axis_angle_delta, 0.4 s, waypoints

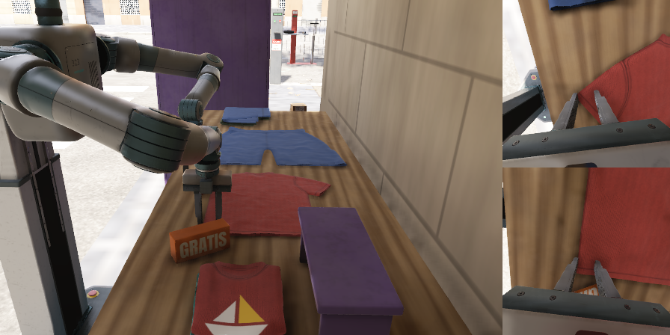R 480 -128 16, -1 0 -100, 100 1 -1, 40. L 384 179 17, 0 0 -100, 100 2 0, 39. Base. Camera 631 -1077 593, -3 92 -38, 100 4 1

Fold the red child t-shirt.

right position: 0.0 -0.1 -0.3
left position: 0.1 0.0 -0.4; rotation: -0.87 0.49 -0.03 0.5
base: 0.0 0.0 0.0
